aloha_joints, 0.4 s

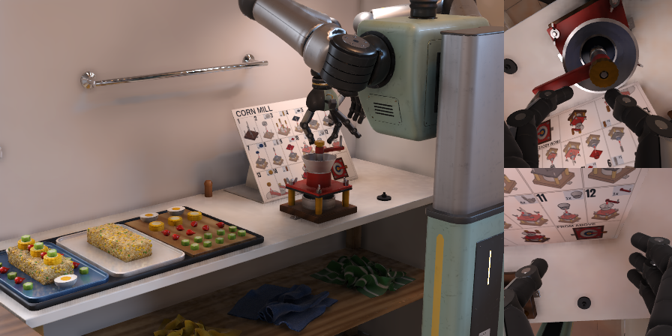R joints 114 51 -118 106 -68 0 -126, 578 -297 215, 25 0 -97, 0 -100 0, 91, tips 0 -55 145, 23 54 147, 0 54 147, -23 54 147. L joints 112 3 -109 104 -67 17 71, 434 -50 212, 0 0 -100, 50 87 0, 35, tips 0 28 145, 23 -102 130, 0 -24 147, -23 -103 129. Torso joints 756. Base. Camera -1202 1620 748, 73 -63 -26, -65 -76 0
[1.963, 0.044, -1.900, 1.818, -1.175, 0.301, 1.247, 0.27, 0.000, 0.028, 0.145, 0.023, -0.102, 0.130, 0.000, -0.024, 0.147, -0.023, -0.103, 0.129, 1.985, 0.888, -2.064, 1.851, -1.189, -0.002, -2.206, 0.73, 0.000, -0.055, 0.145, 0.023, 0.054, 0.147, 0.000, 0.054, 0.147, -0.023, 0.054, 0.147, 0.756, 0.000, 0.000, 0.000]

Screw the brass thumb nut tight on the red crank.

[1.968, 0.143, -1.898, 1.941, -1.180, 0.263, 1.262, 0.25, 0.000, 0.025, 0.145, 0.023, -0.102, 0.129, 0.000, -0.024, 0.147, -0.023, -0.102, 0.130, 1.987, 0.891, -2.064, 1.855, -1.190, -0.003, -2.203, 0.73, 0.000, -0.055, 0.145, 0.023, 0.054, 0.147, 0.000, 0.055, 0.147, -0.023, 0.054, 0.147, 0.756, 0.000, -0.001, -0.001]
